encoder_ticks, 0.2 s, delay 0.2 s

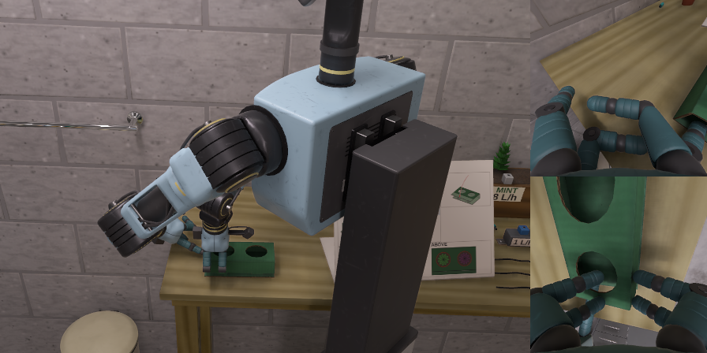R joints 65 -3 -117 85 -123 75 147, 326 41 31, 16 -15 -98, -70 68 -22, 31, tips 19 -24 109, 19 24 109, -19 24 110, -19 -25 109. L joints 41 22 -79 53 133 -41 -22, 475 -1 25, 6 -84 -53, -99 0 -11, 25, tips 19 -25 104, 19 -66 131, -19 22 85, -19 99 108. Torso joints 876. Base. Camera -484 728 927, 59 -62 -52, -71 -71 4
2786,2012,717,3010,648,2902,3715,31,19,-24,109,19,24,109,-19,24,110,-19,-25,109,2517,2299,1152,2651,3559,1577,1801,25,19,-25,104,19,-66,131,-19,22,85,-19,99,108,876,0,0,2048

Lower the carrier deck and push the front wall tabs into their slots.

2789,2026,723,3012,657,2890,3698,31,19,-24,109,19,24,109,-19,24,109,-19,-26,110,2486,2293,1185,2645,3564,1595,1713,25,19,-25,104,19,-66,131,-19,22,85,-19,85,120,874,0,0,2048
